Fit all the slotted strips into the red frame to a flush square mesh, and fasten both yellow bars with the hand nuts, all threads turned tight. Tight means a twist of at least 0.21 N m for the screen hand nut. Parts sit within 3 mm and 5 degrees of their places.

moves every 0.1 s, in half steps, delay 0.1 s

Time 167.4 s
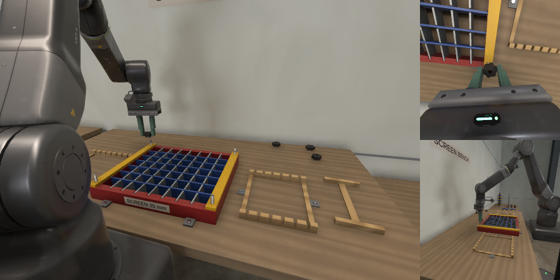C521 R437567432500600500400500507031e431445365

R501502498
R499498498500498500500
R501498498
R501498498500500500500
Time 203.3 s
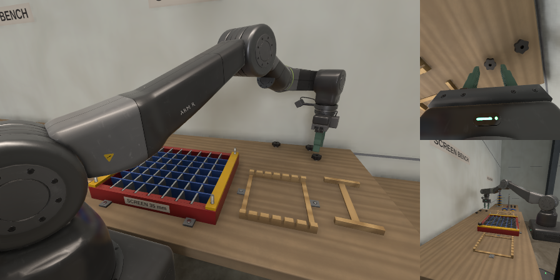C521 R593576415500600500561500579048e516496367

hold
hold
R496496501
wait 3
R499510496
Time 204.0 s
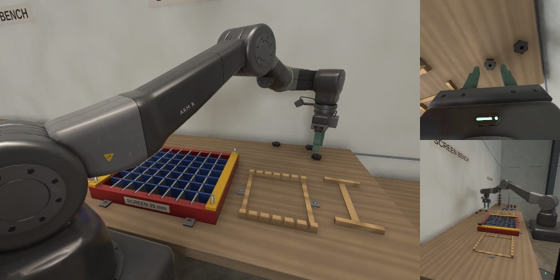C521 R593576415500600500561500579048e516496368

R502522494
R501534496
R499536498
R496530499
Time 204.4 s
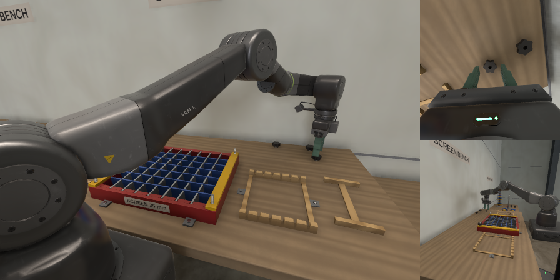C521 R594583415500600500561500579048e517499368

R497520497
R498512499
hold
hold
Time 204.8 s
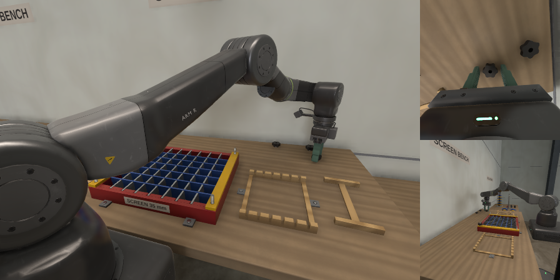C521 R594586415500600500561500579048e518501368

R497496497500498500460
R497496497500498500460
R498498499500500500460
R498498499500502500460
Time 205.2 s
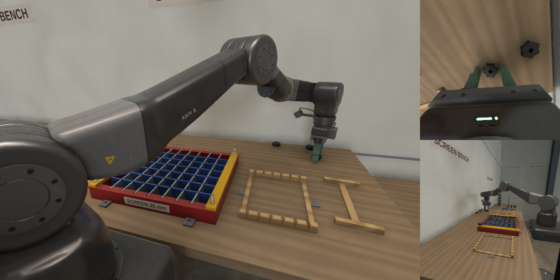C521 R594586414500600500561500579032e518501368

R498498499500500500490
R498498499501500498490
R497498497501500498490
R497498497
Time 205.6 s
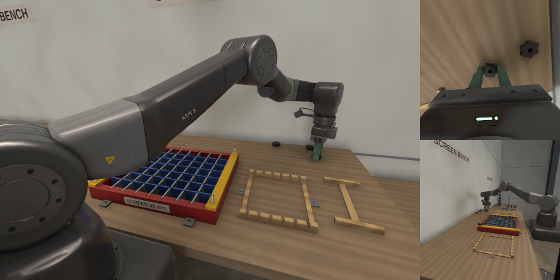C521 R594586414500600500561500579032e517500368

hold
R498498499
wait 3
R498484499
R498464499
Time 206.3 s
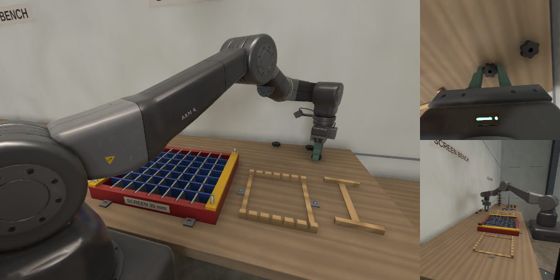C521 R594585414500600500561500579032e517500368

R496434499
R490416497500496500500
R470414495500484500500
R445428494500470500500
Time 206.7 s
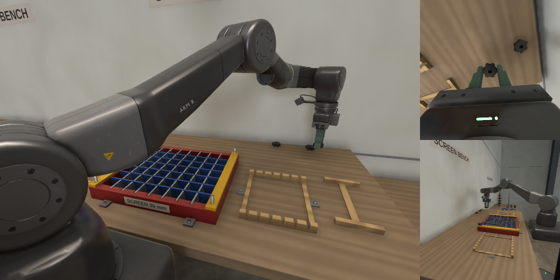C521 R592570414500600501557500582032e514490366

R411452490498450499500
R383476488498434499500
R365490485500424500500
R359496483499420502500
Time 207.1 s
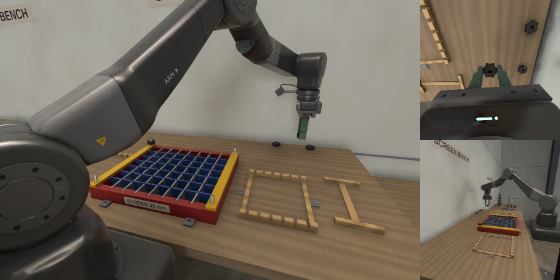C521 R569564412501600500515500599032e499467363

R357500482499420502500
R356500484499420502500
R356498484500418500500
R363500484500420500500
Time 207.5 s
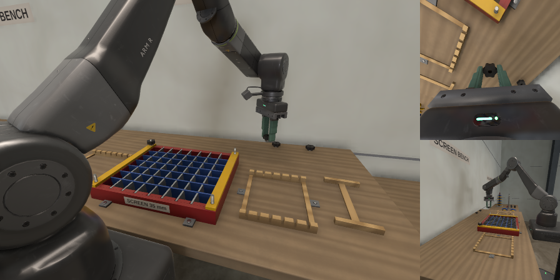C521 R539564409500600500456500590032e482451358

R381506485499432502500
R407512489499448502500
R443516494499468502500
R472514496500484500500
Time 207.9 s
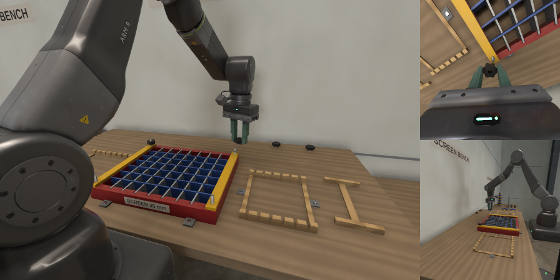C521 R519566407500600500424500566032e472445357

R488508497
hold
hold
R500498500
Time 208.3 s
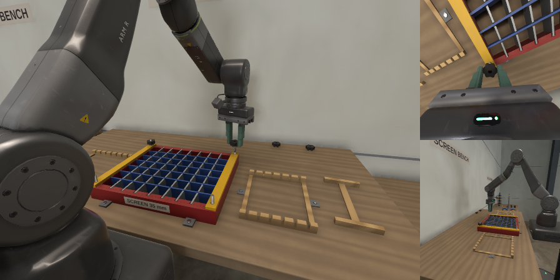C521 R517567407500600500423500564032e471445357

hold
R500502500
R501508498
R501510498
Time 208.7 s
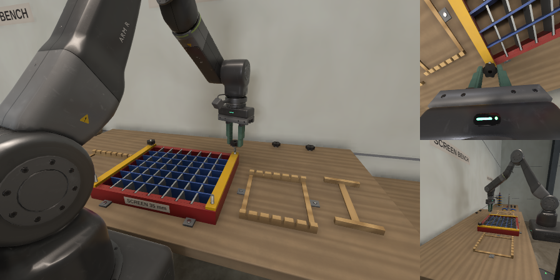C521 R517568407500600500423500564032e472446358

R499510498
R498510499
R498514499
R498514499
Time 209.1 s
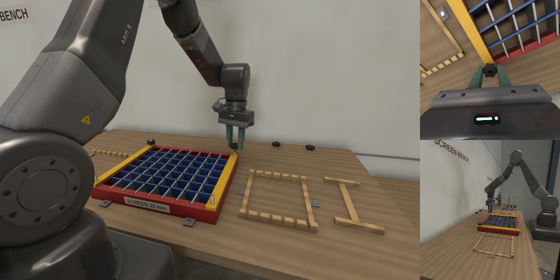C521 R517571407500600500423500564032e472447359

R499514498
R499510498
R501506498
hold
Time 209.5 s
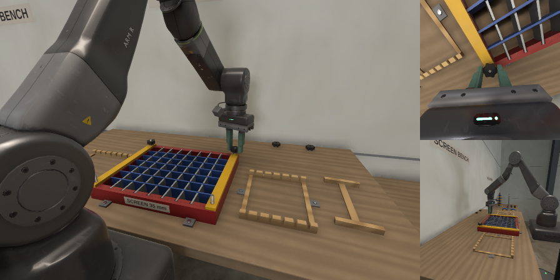C521 R517573407500600500423500564032e473448360

hold
R498502499500530500500
R498502499500562500500
R498502499500590500500
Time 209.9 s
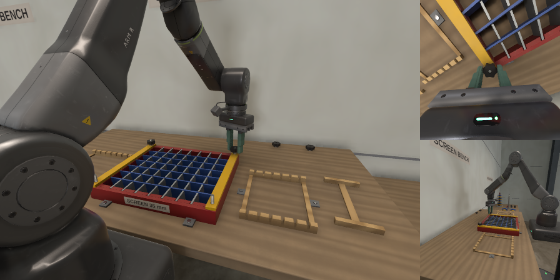C521 R517573407500600500438500579032e473448360

R498502499500610500500
R498502499500620500500
R498502499500622500500
R498502499500622500500
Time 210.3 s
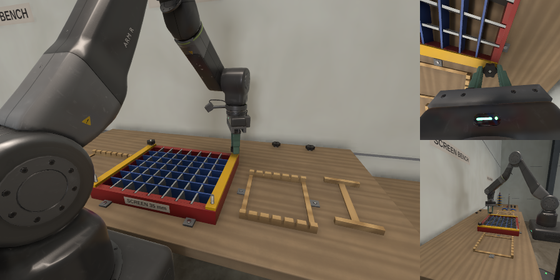C521 R518573407500600500518500598032e473448360

R498502499500622500500
R498502499500624500500
R498502499500624500500
R498502499500622500500
